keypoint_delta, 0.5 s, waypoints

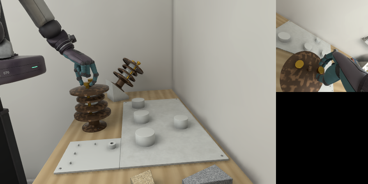R -212 161 721, 0 100 0, 98 0 -21, 29, tips 15 25 125, 24 69 125, 6 69 125, -10 40 66, -21 39 60. Base. Camera 1197, -1 28 96, 100 5 0

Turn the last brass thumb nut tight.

R499500498515499448484499555t500500500i500500500m500500500l500500500 B500500500
